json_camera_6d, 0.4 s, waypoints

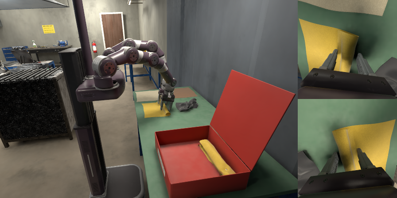R 132 77 1329, -15 92 37, -98 -9 -18, 59. L 117 30 1436, -15 92 37, 98 9 17, 59. Base. Camera 631, -4 -92 -40
{"right": {"position": [0.132, 0.077, 1.329], "rotation": [0.127, 0.386, -0.914, -0.980, -0.092, -0.175], "gripper": 0.059}, "left": {"position": [0.117, 0.030, 1.436], "rotation": [-0.127, -0.391, 0.911, 0.980, 0.090, 0.175], "gripper": 0.059}, "base": [0.000, 0.000, 0.000]}

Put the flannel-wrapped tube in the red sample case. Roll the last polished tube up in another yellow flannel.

{"right": {"position": [0.131, 0.084, 1.331], "rotation": [0.127, 0.390, -0.912, -0.980, -0.092, -0.176], "gripper": 0.059}, "left": {"position": [0.116, 0.037, 1.439], "rotation": [-0.126, -0.392, 0.911, 0.981, 0.089, 0.174], "gripper": 0.059}, "base": [0.000, 0.000, 0.000]}
